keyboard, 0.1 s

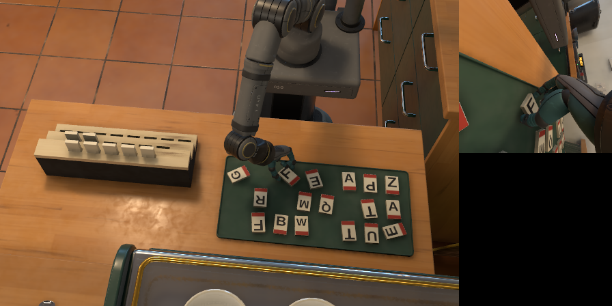R 143 1317 720, 29 91 -31, 73 0 68, 27, tips 12 12 104, 13 66 106, 6 36 62. Base. Camera 1334, -1 86 51, 100 1 0

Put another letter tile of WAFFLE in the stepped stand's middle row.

> x5 thumb 0 3 0 index 0 -3 0
